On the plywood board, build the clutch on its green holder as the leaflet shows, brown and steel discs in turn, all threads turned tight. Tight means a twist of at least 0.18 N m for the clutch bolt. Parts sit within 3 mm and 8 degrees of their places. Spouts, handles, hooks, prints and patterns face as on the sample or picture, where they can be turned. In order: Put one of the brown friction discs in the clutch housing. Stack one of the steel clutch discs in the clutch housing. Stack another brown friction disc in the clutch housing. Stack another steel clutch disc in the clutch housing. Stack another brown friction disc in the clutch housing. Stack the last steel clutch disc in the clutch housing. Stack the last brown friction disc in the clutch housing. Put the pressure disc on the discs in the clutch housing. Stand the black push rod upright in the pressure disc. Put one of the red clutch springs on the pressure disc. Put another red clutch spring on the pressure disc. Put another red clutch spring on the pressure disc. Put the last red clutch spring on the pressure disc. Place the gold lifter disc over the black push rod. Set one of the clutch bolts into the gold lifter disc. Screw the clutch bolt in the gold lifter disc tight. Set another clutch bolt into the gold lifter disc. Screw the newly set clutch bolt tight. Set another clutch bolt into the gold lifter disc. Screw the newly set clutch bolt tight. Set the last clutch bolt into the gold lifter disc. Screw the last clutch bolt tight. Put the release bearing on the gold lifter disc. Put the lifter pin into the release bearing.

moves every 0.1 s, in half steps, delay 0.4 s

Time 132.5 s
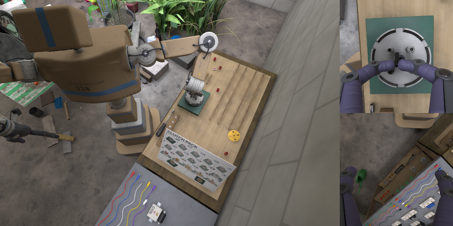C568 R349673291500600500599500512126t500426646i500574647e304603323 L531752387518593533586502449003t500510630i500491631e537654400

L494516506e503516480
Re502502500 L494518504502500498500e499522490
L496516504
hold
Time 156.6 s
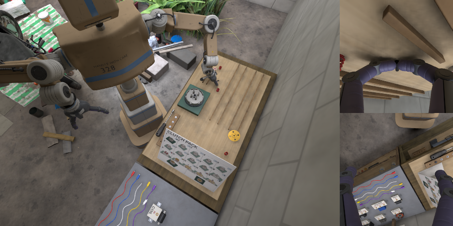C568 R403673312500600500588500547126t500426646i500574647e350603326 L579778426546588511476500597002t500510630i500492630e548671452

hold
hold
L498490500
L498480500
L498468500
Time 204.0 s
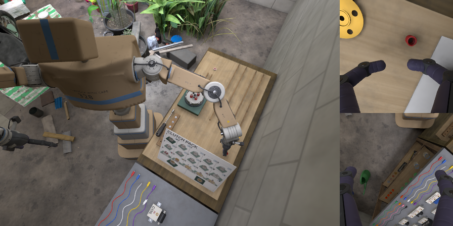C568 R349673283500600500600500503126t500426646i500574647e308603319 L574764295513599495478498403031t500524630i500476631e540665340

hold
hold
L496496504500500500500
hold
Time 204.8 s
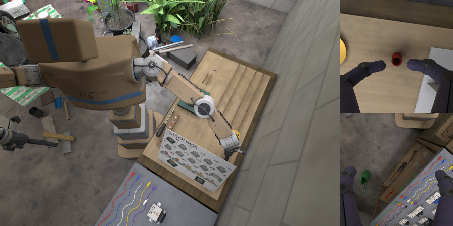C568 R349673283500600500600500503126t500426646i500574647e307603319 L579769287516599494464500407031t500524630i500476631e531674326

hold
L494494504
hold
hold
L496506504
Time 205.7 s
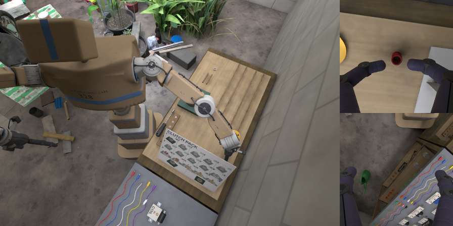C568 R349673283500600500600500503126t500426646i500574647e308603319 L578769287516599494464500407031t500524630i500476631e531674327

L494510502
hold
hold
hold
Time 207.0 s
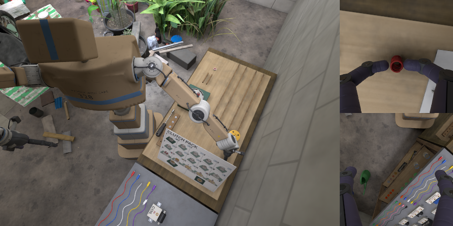C568 R349673283500600500600500503126t500426646i500574647e308603319 L578776288516599494464500407021t500519630i500481631e526681324

Lt500497497i500506496
Lt500495498i500507497
hold
Li500506498
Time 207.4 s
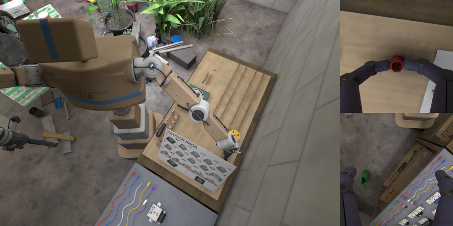C568 R349673283500600500600500503126t500426646i500574647e308603319 L579776288516599494464500407016t500517631i500485631e526681324

hold
Li500506497
L496492504
L496482504
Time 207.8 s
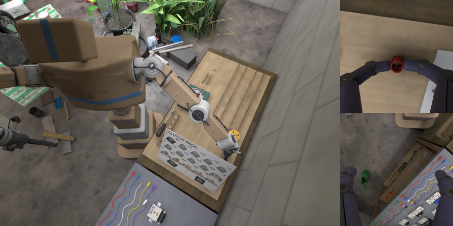C568 R349673283500600500600500503126t500426646i500574647e308603319 L579776288516599494464500407014t500517630i500486630e526681324

L496468506
L493446510500496500500
L485430523500490500500
L471438554500478500500
L459456582500464500500
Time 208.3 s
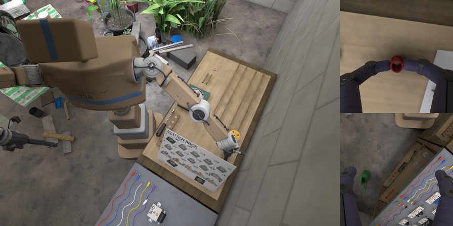C568 R349673283500600500600500503126t500426646i500574647e308603319 L579775288516599494463500407014t500517630i500486631e527680324

L453468595500454502500
L449476599500446502500
L450482601500442502500
L450482601502438502500
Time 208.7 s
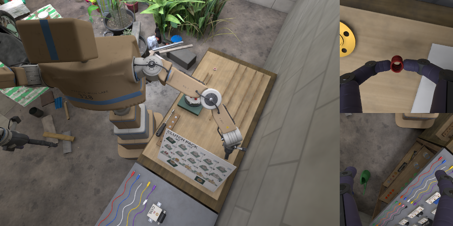C568 R349673283500600500600500503126t500426646i500574647e307603319 L576764293517598495471500404014t500517630i500486631e539667337

L451482599502436502500
L450482601500432502500
L450482603500430502500
Re504500498 L452482601502430504500e496492566
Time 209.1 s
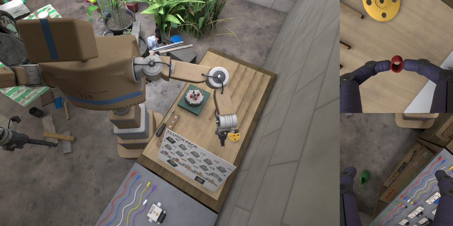C568 R349673283500600500600500503126t500426646i500574647e308603319 L567758312518598500507499400014t500517630i500486631e546661357

L452482603502428504500e492494573
Re504500498 L451484599500430504500e488482567
L452482601502432502500e484464563
L452482601502434502500e479460561
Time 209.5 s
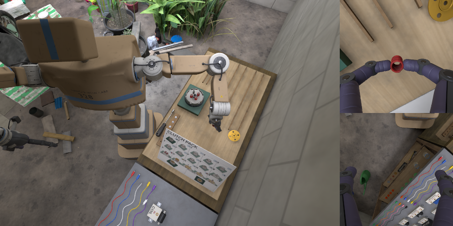C568 R349673283500600500600500503126t500426646i500574647e308603319 L558755333516598508551498414014t500517630i500486631e546657372

L454482601502434502500e472466572
L454482601500438502500e462472578
L453486599500442502500e455476583
L453488599500446502500e448478577
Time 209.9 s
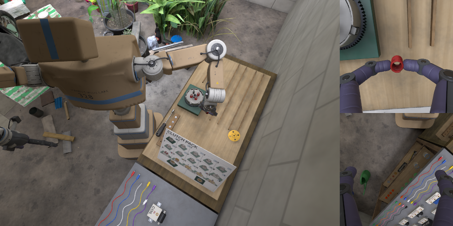C568 R349673283500600500600500503126t500426646i500574647e308603319 L550752351510599514583499445014t500517630i500486631e544652387

L457492591500454502500e446480571
L463496582500464500500e447484559
L471502560500476500500
L482508537502484500500
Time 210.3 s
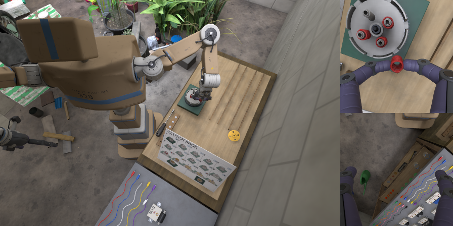C568 R349673283500600500600500503126t500426646i500574647e308603319 L539748375502599517600499493014t500517630i500486631e536646404

L491506519e498494500
hold
hold
L498496500
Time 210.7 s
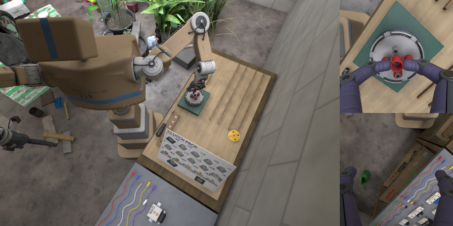C568 R349673283500600500600500503126t500426646i500574647e308603319 L532748391497599517598500520014t500517630i500486631e525642417

L498498500
L500506500
L500514500
L500520500
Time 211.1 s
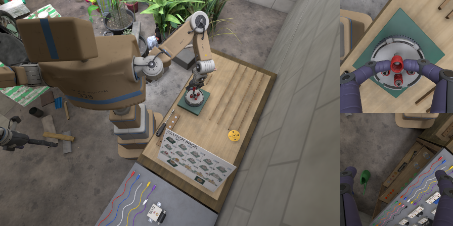C568 R349673283500600500600500503126t500426646i500574647e308603319 L531749393496598517597500524014t500517630i500486631e525641417

L498520500
L498520502
L498520502
L498520502
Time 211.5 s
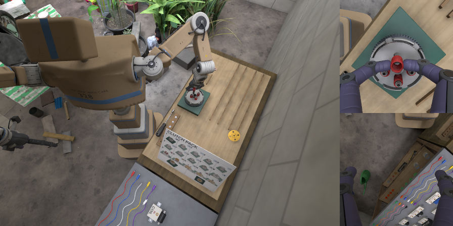C568 R349673283500600500600500503126t500426646i500574647e308603319 L531750393496598517597500523014t500517630i500486631e526643417

L498518500498500500500
L498510502
hold
hold
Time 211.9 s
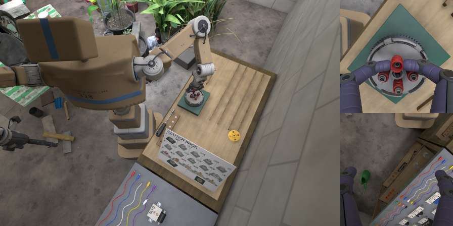C568 R349673283500600500600500503126t500426646i500574647e308603319 L531756393496598518597500523014t500517630i500486631e527646416

hold
hold
hold
L498498500
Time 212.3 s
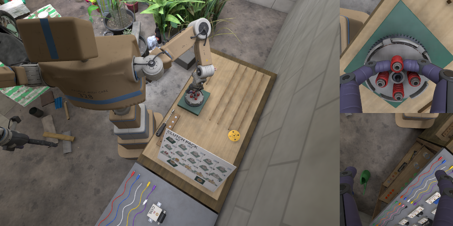C568 R349673283500600500600500503126t500426646i500574647e308603319 L531759393496598517597500523014t500517630i500486631e528648415

L500500500
hold
L498498500
hold
Lt500498499i500505498
Lt500499499i500502499
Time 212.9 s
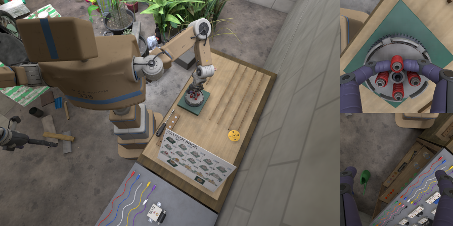C568 R349673283500600500600500503126t500426646i500574647e308603319 L531759393496598517597500523014t500517630i500486631e528648415

Lt500501500i500499500
Lt500503500i500497500
Lt500505500i500495500
Lt500507500i500492500
Lt500503500i500494500
hold
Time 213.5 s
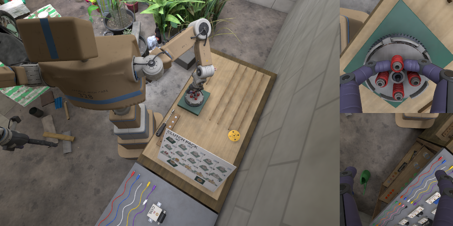C568 R349673283500600500600500503126t500426646i500574647e308603319 L531759393496598517597500523015t500517630i500486631e528648415

hold
hold
hold
hold
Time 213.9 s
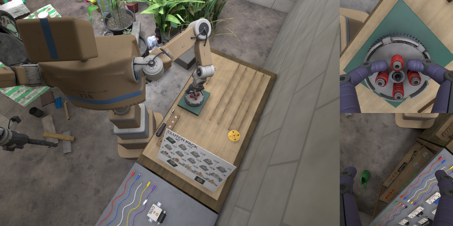C568 R349673283500600500600500503126t500426646i500574647e308603319 L531759392496598517597500523029t500524630i500479631e528648415

L498484502t500505500i500495500
L500468500e492486504
L511454485500496498500e498478498
L526452468500494496500e509478485
L547470443500490494500e532496460
L562494424500484492500
